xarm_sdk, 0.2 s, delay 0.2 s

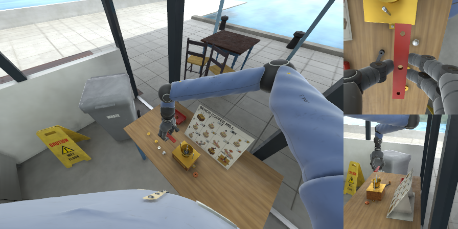R 534 170 210, 1 2 -100, -88 48 0, 19, tips 0 -22 176, 15 20 178, -15 20 178. Camera 132 20 946, 61 18 -77, 29 -96 0
arm.set_servo_cartesian([534.4, 169.6, 209.7, 179.7, 1.4, -118.8])
arm.set_gripper_position(106)
arm.move_thumb(0.0, -22.0, 176.1)
arm.move_index(15.2, 19.6, 178.0)
arm.move_middle(-15.2, 19.6, 178.0)

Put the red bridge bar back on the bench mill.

arm.set_servo_cartesian([505.3, 66.7, 250.3, 179.5, 0.5, -118.8])
arm.set_gripper_position(23)
arm.move_thumb(0.0, -10.5, 172.2)
arm.move_index(15.2, 10.7, 175.0)
arm.move_middle(-15.2, 10.7, 175.1)
